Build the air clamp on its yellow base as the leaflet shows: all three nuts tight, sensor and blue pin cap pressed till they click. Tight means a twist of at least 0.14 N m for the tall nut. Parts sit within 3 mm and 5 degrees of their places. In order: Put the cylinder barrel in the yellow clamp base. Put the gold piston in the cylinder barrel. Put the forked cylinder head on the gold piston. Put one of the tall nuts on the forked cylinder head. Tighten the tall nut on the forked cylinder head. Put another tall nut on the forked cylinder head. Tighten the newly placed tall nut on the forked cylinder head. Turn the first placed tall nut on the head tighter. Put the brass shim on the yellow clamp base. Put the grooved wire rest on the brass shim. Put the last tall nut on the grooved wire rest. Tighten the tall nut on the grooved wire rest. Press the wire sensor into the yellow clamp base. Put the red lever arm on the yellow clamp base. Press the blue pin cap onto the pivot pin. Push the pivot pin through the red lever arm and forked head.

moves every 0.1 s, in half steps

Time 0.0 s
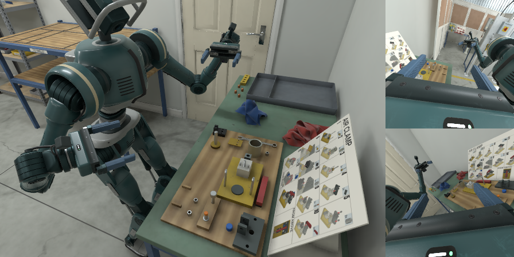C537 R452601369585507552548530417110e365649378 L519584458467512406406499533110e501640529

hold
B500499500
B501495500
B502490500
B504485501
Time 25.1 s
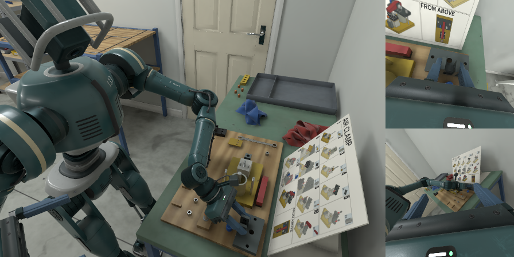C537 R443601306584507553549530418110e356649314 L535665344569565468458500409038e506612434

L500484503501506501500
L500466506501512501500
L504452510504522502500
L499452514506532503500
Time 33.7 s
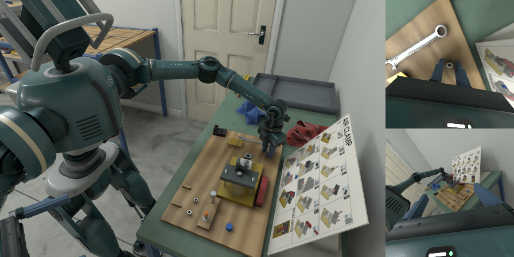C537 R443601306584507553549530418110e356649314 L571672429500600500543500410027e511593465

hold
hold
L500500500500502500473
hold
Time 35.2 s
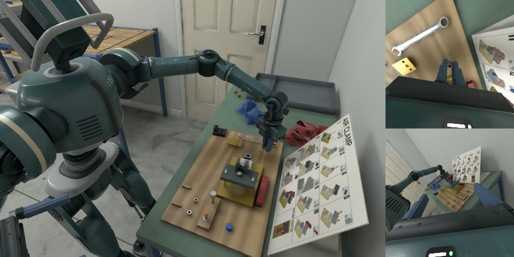C537 R443601306584507553549530418110e356649314 L568660425500600500549500413012e510586469

L463404468500478500500
L462404467500478500500e492446510
L459408464500476503500e491448502
L450422456500476503500
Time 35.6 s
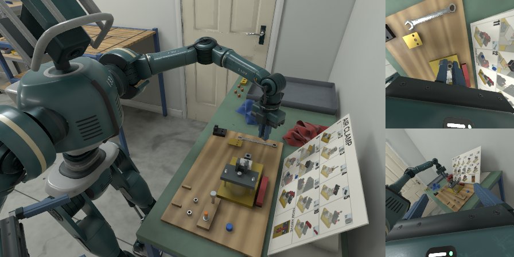C537 R443601306584507553549530418110e356649314 L560640418500600499563500422012e509575472

L439438445501476501500
L430462437500476500500
L423482432500478500500
L419496431499478501500
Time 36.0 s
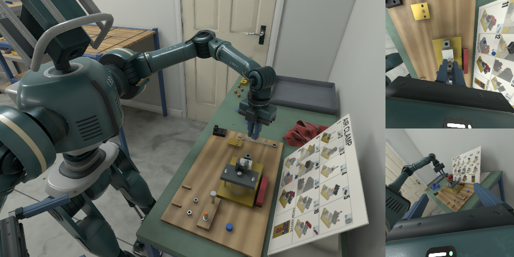C537 R443601306584507553549530418110e356649313 L546631405500600500575500434012e508569469

L419500428499478501500
L420508429499478501500
L426518432500476500500e505490455
L440542446501478501500e506500456
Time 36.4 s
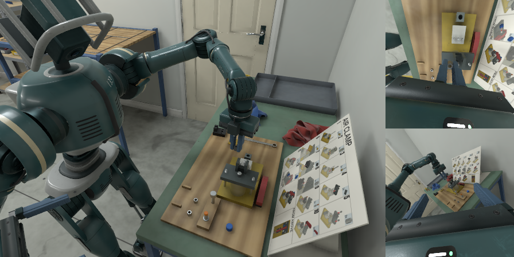C537 R443601306584507553549530418110e356649314 L529633390500600500585500447012e509567461

L458560462499482501500
L477560480499488501500
L489542491500492500500
L496522496
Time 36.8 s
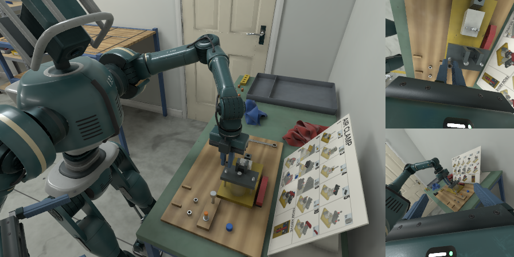C537 R443601306584507553549530418110e356649314 L523644385499600500590501456012e510570456

L499508499
hold
hold
hold
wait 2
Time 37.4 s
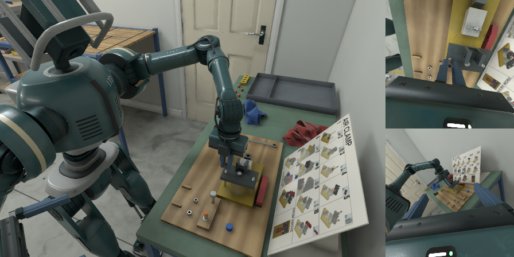C537 R443601306584507553549530418110e356649314 L523645385499600500590501456012e511571456

L503508500
L503514500
L500516500499500501500
L500514500
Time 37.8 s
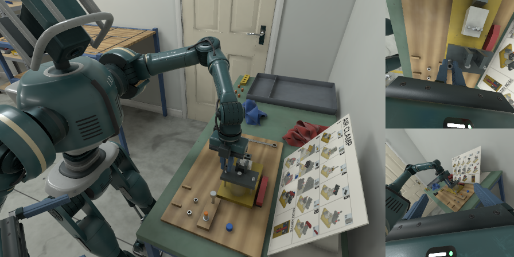C537 R443601306584507553549530418110e356649314 L523647385498600499590501456012e511572456

L500512500
L500510500
L500506500
hold
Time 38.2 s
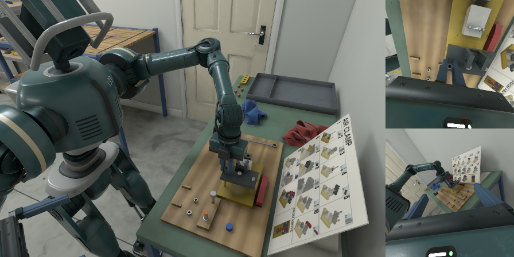C537 R443601306584507553549530418110e356649314 L523649385499600499590501456012e511573456

hold
L501502501500544500500
L500502500500586500500
L501502499500606500500
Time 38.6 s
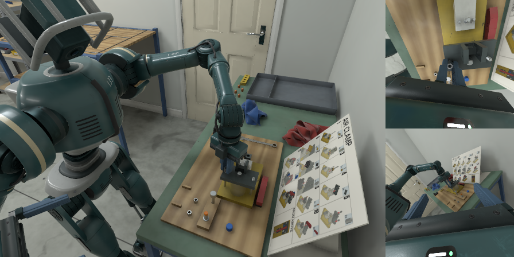C537 R443601306584507553549530418110e356649314 L523649385499600499566501425012e511574456

L501502499499606499500
L501502499499608499500e500502503
L501502499500608500500
L501502499500606500500
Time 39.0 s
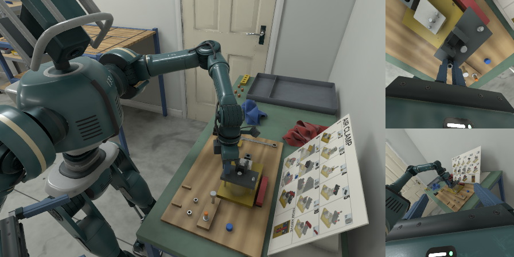C537 R443601306584507553549530418110e356649314 L523649385499600500495500400012e511575456

L501502499500606500500
L501502499499608499500
L501502499497608500500
L501502499499608501500
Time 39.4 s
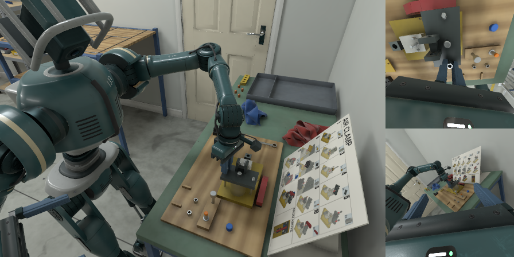C537 R443601306584507553549530418110e356649314 L523649384499600499426499432012e512578457

L501502499500608500500
L501502499500606500500e500502500
L501500499500606500500
L501500499499608499500
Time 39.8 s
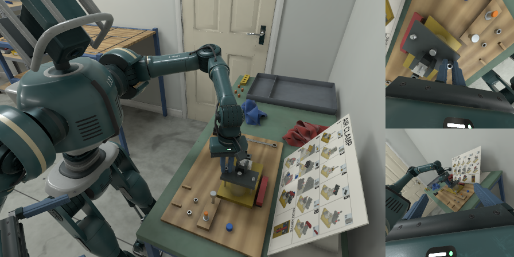C537 R443601306584507553549530418110e356649314 L523649385499600500400499503012e512579457

L501500499497608500500
L501500499499606501500
L501500499500606500500
L500500500500608500500e500500500
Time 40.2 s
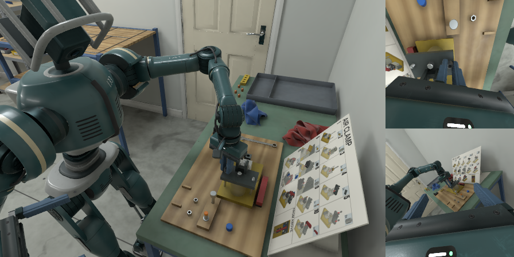C537 R443601306584507553549530418110e356649314 L523649385499600500431500572012e512581457

L500500500500608500500
L500500500500608500500
L500500500499608501500
L500500500499606501500
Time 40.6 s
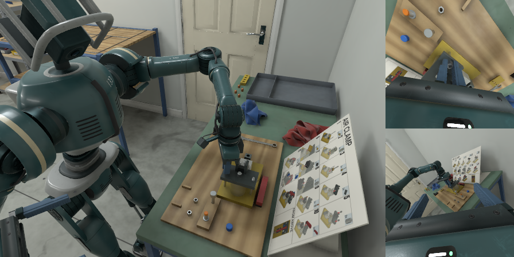C537 R443601306584507553549530418110e356649314 L523649385499600499502501600012e512581457

L500500500500606500500e500500500
L500500500499606499500
L500500500500608500500
L500500500500608500500
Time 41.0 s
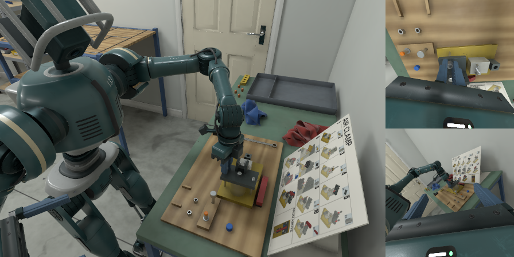C537 R443601306584507553549530418110e356649314 L523649385499600500571501570012e512582458

L500500500500600500500
L500500500500564500500
hold
hold
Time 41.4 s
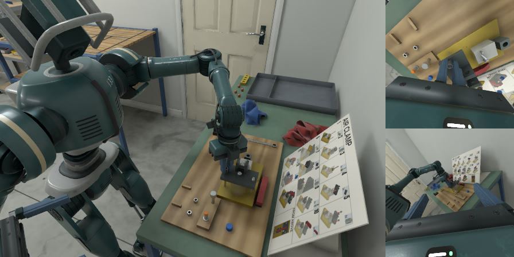C537 R443601306584507553549530418110e356649314 L523649385499600500592501539012e512583458

L500500500500500500500
hold
L500500500500500500510
L500500500500500500507
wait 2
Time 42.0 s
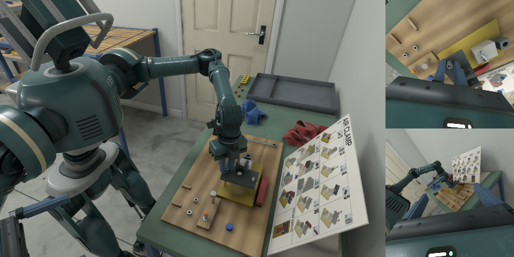C537 R443601306584507553549530418110e356649314 L523649385499600500592501539019e512583458

L500500500500494500500
L500500500500456500500e500492497
L500500500500414500500
L501500499500392500500
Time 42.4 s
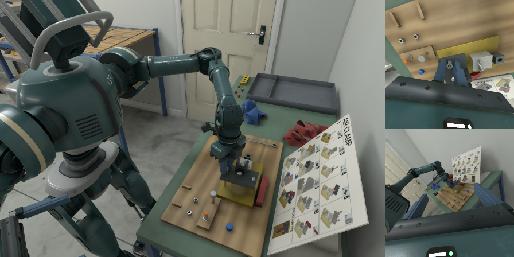C537 R443601306584507553549530418110e356649314 L523649385499600500569501572019e512582457

L500500500500390500500
L500500500500390500500
L500500500500388500500e499490499
L500500500500388500500
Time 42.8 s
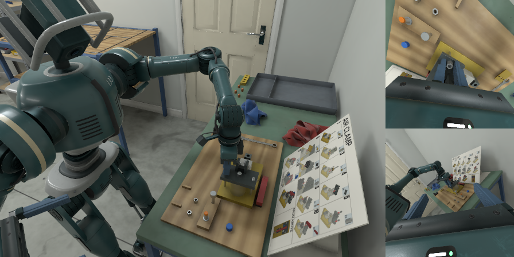C537 R443602306584507553549530418110e356649314 L523649385499600499496501600019e512581457

L500498500500390500500
L500498500500390500500
L500500500500388500500
L500500500500388500500
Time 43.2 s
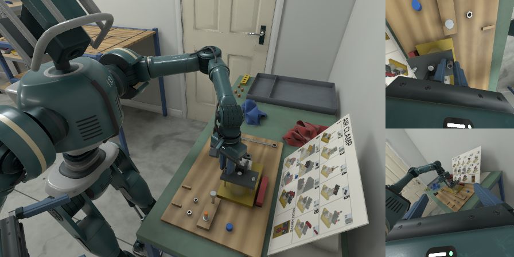C537 R443601306584507553549530418110e356649314 L523649385499600499425500566019e512580457

L500500500500388500500e499488499
L500500500500388500500
L500500500500390500500
L500500500500390500500
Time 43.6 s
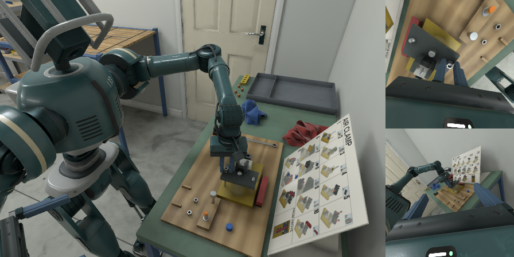C537 R443601306584507553549530418110e356649313 L523649384499600499400499492019e512579457

L500500500500388500500
L500500500500388500500
L500500500500390500500e499488499
L500500500500390500500
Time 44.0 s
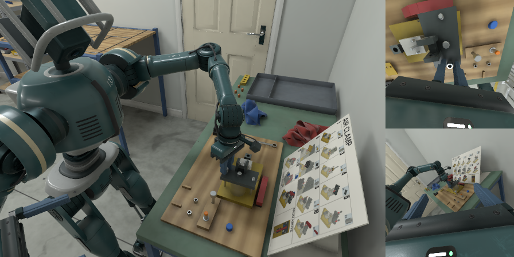C537 R443601306584507553549530418110e356649313 L523649385499600499436499423019e512578457

L500500500500388500500
L500502500501388501500
L500500500501388501500
L500500500500390500500e499488496
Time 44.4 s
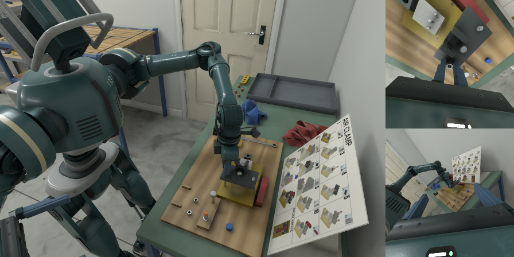C537 R443601306584507553549530418110e356649314 L523649385499600499512499401019e511576456

L500500500500390500500
L500500500500388500500
L500500500500396500500
L500500500500434500500
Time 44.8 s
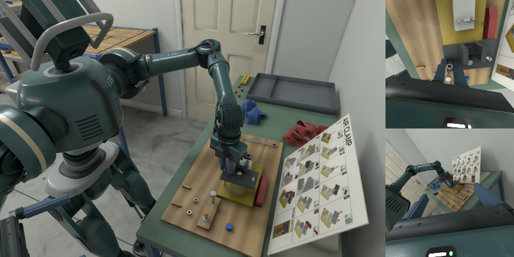C537 R443602306584507553549530418110e356649314 L523649384499600499577500436019e511574456

hold
L500500500501496501500
L500500500501500501481
L500500500500500500500
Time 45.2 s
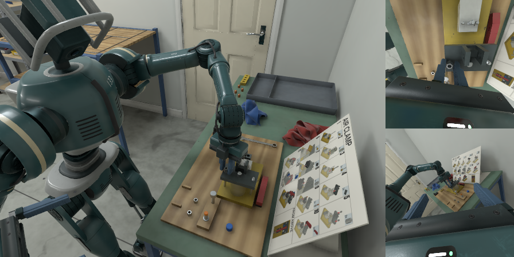C537 R443601306584507553549530418110e356649314 L523649384498600499580501439015e511574456

hold
hold
L500500500500508500500
L500500500500544500500
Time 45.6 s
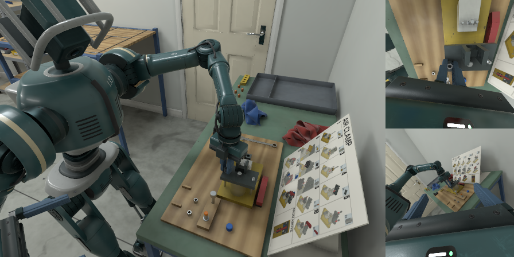C537 R443601306584507553549530418110e356649314 L523649385499600499576501435012e511574456

L500500500500586500500
L500500500499606499500e500502500
L500500500499610499500
L500500500500612500500
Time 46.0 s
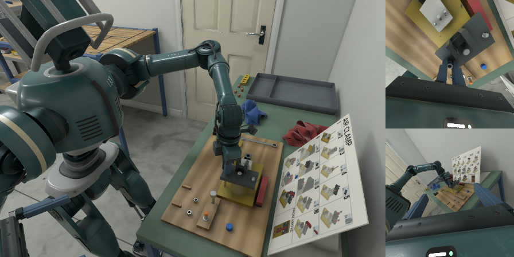C537 R443602306584507553549530418110e356649313 L523649385499600499511499401012e511575456

L500500500500612500500
L500500500500610500500
L500500500500612500500
L500500500500612500500
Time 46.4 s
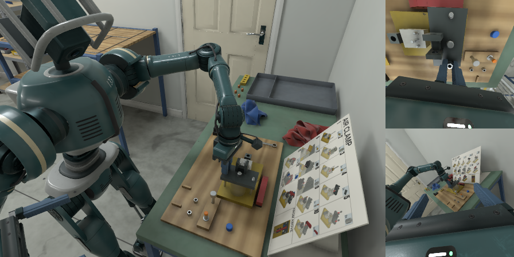C537 R443601306584507553549530418110e356649313 L523649384499600500436499424012e512578456

L500500500500612500500e500500503
L500500500499610501500
L500500500499610501500
L500500500499610501500
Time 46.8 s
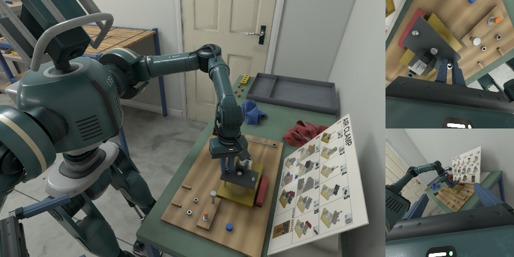C537 R443601306584507553549530418110e356649314 L523649384499600500400499493012e512579457

L500500500499612499500
L500500500499612499500
L500500500500612500500
L500500500500610500500e500500500
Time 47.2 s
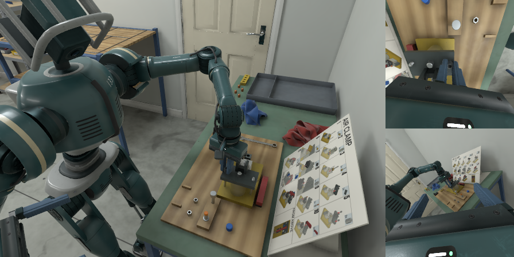C537 R443601306584507553549530418110e356649314 L523649385499600500426500567012e512581457

L500500500499610501500
L501500499500612500500
L501500499500612500500
L501500499500612500500
